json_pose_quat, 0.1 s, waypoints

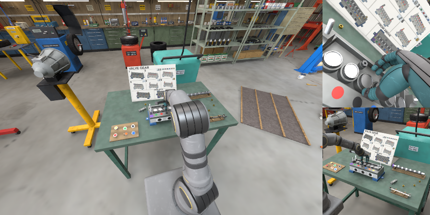R 565 -33 105, 0 0 -100, 98 -20 0, 40, tips 12 13 104, 20 65 105, 5 65 105. Base. Camera 19 139 653, 70 -18 -70, -24 -97 0
{"arm": {"position": [0.565, -0.033, 0.105], "rotation": [0.002, -0.776, -0.631, 0.000], "gripper": 0.040, "thumb": [0.012, 0.013, 0.104], "index": [0.020, 0.065, 0.105], "middle": [0.005, 0.065, 0.105]}, "base": [0.000, 0.000, 0.000]}

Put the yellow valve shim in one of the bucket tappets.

{"arm": {"position": [0.565, -0.033, 0.115], "rotation": [0.003, -0.776, -0.631, 0.000], "gripper": 0.038, "thumb": [0.012, 0.014, 0.104], "index": [0.021, 0.065, 0.106], "middle": [0.006, 0.065, 0.105]}, "base": [0.000, -0.001, 0.000]}
